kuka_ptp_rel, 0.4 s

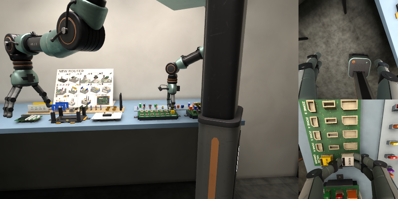R joints -33 32 99 29 -63 62, 224 -397 46, 2 0 -100, 55 -83 2, 24, tips 0 -22 145, 12 20 147, -12 19 146. L joints 24 0 69 0 -93 90, 545 238 155, 0 0 -100, 0 -100 0, 126, tips 0 75 145, 12 -74 147, -12 -74 147. Torso joints 937. Base. Camera -186 606 334, 48 -85 -21, -87 -49 -1

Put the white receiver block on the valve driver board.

R: PTP_REL {A1 0.25, A2 -0.12, A3 -0.30, A4 -0.02, A5 0.01, A6 -0.19}
R: GRIP(8.9)
